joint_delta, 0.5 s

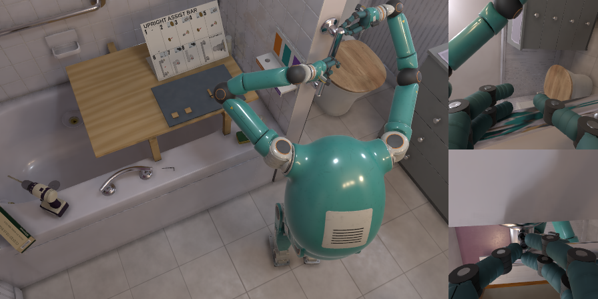R joints 124 55 -32 64 -26 83 -42, 484 -45 1323, -36 93 -6, 4 -5 -100, 0, tips 0 -10 145, 12 10 146, -12 5 146. L joints 123 70 -34 131 -90 63 -135, 399 -17 1185, 46 -80 -39, -19 34 -92, 22, tips 0 20 145, 12 -19 146, -12 -19 147. Torso joints 339. Base. Camera -665 527 2329, 52 -5 -85, -7 -100 2

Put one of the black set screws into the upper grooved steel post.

R500497499503498494500500t500502499i500497499m500500500 L498501500498501500499501t500500500i500500500m500500500 B500500500
